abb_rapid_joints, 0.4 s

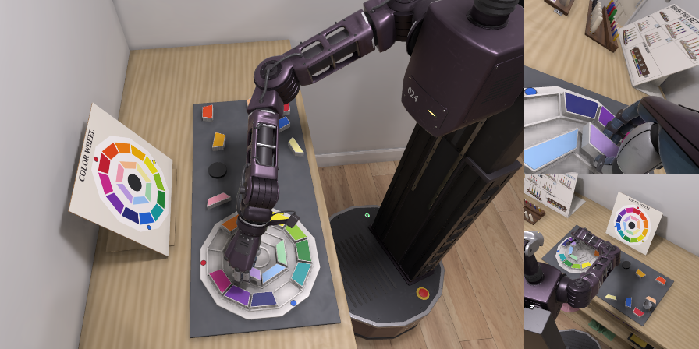R joints 68 14 -95 73 52 -42 34, 558 76 54, 0 0 -100, 76 65 0, 17, tips 13 24 104, 20 53 105, 6 53 105, -9 35 47, -18 35 43. Torso joints 734. Base. Camera 661 407 893, -23 -54 -81, -91 41 -2
MoveAbsJ [68.1,13.6,-94.6,73.3,51.6,-41.8,33.5], vmax, fine, tool0;
g_MoveTo 17.0;
Set_thumb [13.1,23.8,103.9];
Set_index [19.8,53.3,105.4];
Set_middle [5.5,53.5,105.1];
Set_ring [-8.7,35.3,47.3];
Set_little [-18.2,34.9,43.0];
Set_torso [734.2];
Set_base [0.0,0.0,0.0];

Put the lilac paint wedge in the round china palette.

MoveAbsJ [67.8,13.4,-94.7,72.5,51.7,-41.2,33.0], vmax, fine, tool0;
g_MoveTo 2.5;
Set_thumb [14.5,36.6,100.0];
Set_index [19.0,46.9,103.0];
Set_middle [5.2,47.3,102.9];
Set_ring [-8.9,35.5,47.1];
Set_little [-17.7,34.2,43.6];
Set_base [0.1,0.1,0.0];
